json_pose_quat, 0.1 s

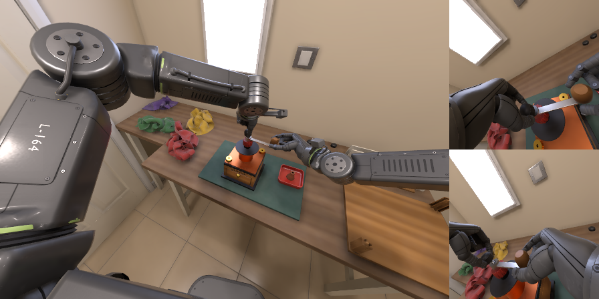R 545 -85 229, 22 91 -36, 97 -24 0, 18, tips 13 18 104, 13 61 105, 5 36 62, -8 34 56, -18 33 50. L 563 4 246, 0 0 -100, -99 -11 0, 11, tips 12 -23 104, 12 -56 105, 6 -38 53, -8 -36 47, -18 -35 43. Base. Camera 134 13 576, 70 13 -70, 18 -98 0
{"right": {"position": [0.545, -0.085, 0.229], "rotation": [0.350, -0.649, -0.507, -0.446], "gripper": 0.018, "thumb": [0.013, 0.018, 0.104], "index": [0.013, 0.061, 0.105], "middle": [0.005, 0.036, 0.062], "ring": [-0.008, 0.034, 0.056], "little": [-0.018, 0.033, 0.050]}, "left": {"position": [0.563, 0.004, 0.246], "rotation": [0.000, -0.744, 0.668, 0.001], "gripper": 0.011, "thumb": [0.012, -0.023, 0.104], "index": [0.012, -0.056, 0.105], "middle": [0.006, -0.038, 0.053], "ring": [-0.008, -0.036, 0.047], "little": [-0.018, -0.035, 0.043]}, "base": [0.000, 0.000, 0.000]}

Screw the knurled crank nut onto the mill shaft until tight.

{"right": {"rotation": [0.351, -0.649, -0.507, -0.446], "middle": [0.006, 0.036, 0.062], "ring": [-0.009, 0.034, 0.056]}, "left": {"position": [0.564, 0.004, 0.245], "gripper": 0.000, "thumb": [0.013, -0.035, 0.101], "index": [0.015, -0.044, 0.102]}}
